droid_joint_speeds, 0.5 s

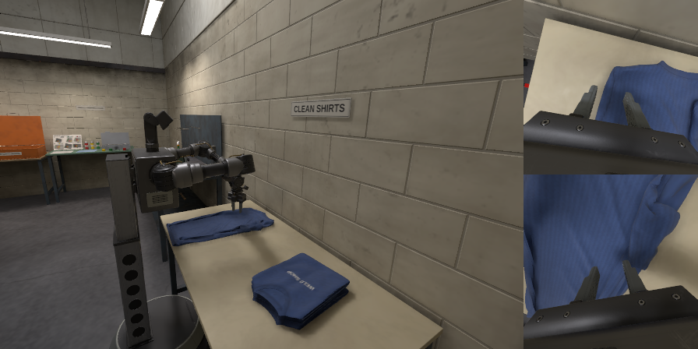R joints 96 9 -108 95 -67 3 -37, 513 -43 124, 3 9 -100, 55 -84 -6, 42. L joints 98 20 -125 88 -47 -16 -25, 667 194 101, 46 -1 -89, -2 -100 0, 48. Torso joints 758. Base. Camera -88 -1366 722, 50 83 -24, 86 -51 2

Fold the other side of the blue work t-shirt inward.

[-0.01, -0.02, 0.06, 0.24, 0.12, 0.03, -0.41, 0.62, -0.02, 0.00, 0.00, -0.01, 0.03, -0.03, -0.01, 0.59, 0.000, 0.000, 0.000, 0.000]
